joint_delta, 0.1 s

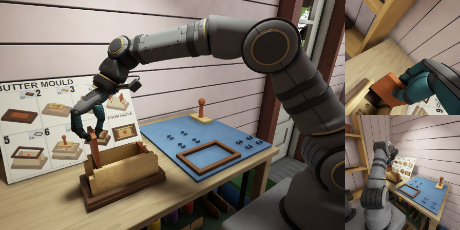R joints -41 30 -7 70 38 62 -67, 430 384 170, 0 0 -100, 1 100 0, 6, tips 13 29 104, 18 47 105, 3 47 105. Torso joints 588. Base. Camera -24 450 382, 78 -52 -35, -56 -83 0

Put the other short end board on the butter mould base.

R504504504506505494490494t501507498i500497499m500498499 B500500500
